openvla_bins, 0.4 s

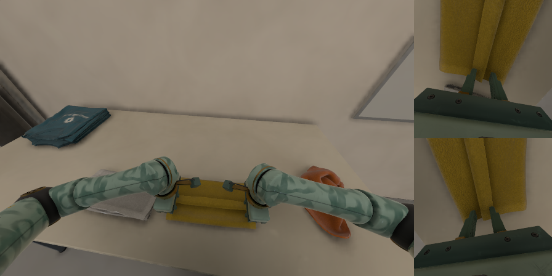R 139 240 470, 0 66 75, 8 -75 65, 30. L -115 224 490, 2 65 76, -9 76 -65, 30. Base. Head 7 40. Camera 1341, 0 -77 -64

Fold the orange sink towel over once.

127 139 112 102 126 130 69 126 139 112 100 126 130 70 128 128 128 128 128
